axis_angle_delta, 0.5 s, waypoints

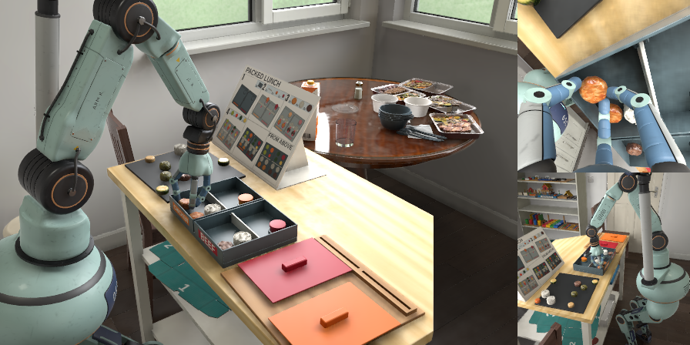R 255 200 44, -17 -8 -98, 81 -59 -9, 30, tips 0 -45 147, 11 6 148, -10 7 147. Base. Camera 196 -1033 752, 18 88 -45, 98 -20 0

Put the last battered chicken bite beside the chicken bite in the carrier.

position: 0.0 0.0 -0.5; rotation: 0.01 -0.10 1.00 0.6; gripper: 1.6; thumb: 0.0 -0.1 0.0; index: -0.1 -0.1 -0.1; middle: 0.1 -0.1 -0.2
base: 0.0 0.0 0.0
